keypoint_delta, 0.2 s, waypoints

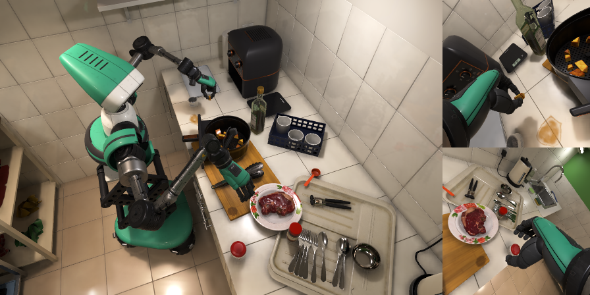R 36 860 514, -1 100 0, 81 0 -58, 54, tips 15 12 124, 21 81 126, 4 81 126, -12 82 122, -27 84 109. L -97 959 1135, -2 100 0, -98 -2 -20, 0, tips 15 -36 124, 16 -57 125, 7 -45 62, -10 -42 56, -22 -42 51. Base. Camera 1123, -3 77 63, 100 4 0

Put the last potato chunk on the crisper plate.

R500500500500500500500500500t500500500i500500500r500500500l500500500 L523498453500501499500501499t501491497i502510496m500500500r500500500l501501500 B500500500
